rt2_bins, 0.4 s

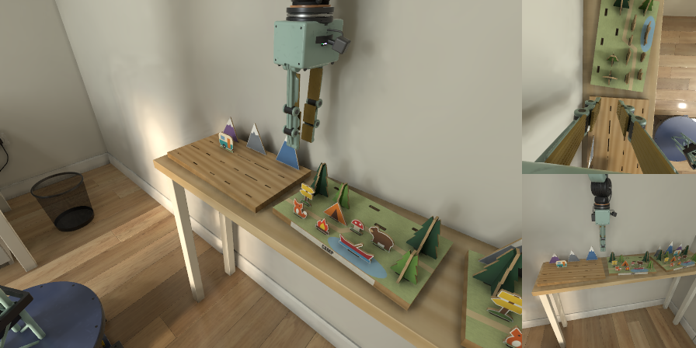R 814 365 918, 2 1 -100, -58 -81 -2, 42. Camera 844 -232 1184, -18 82 -54, 98 21 0

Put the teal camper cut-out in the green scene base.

0 63 165 128 128 128 134 195
